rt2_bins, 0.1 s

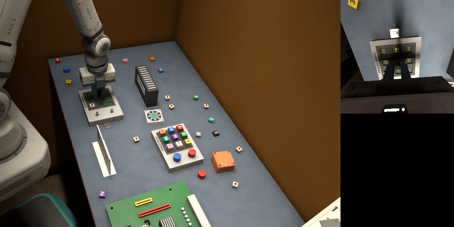R 430 45 39, 0 0 -100, 94 -34 0, 14. Camera -57 -707 880, 54 45 -71, 73 -68 12

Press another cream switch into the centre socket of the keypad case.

0 128 128 128 128 128 128 187
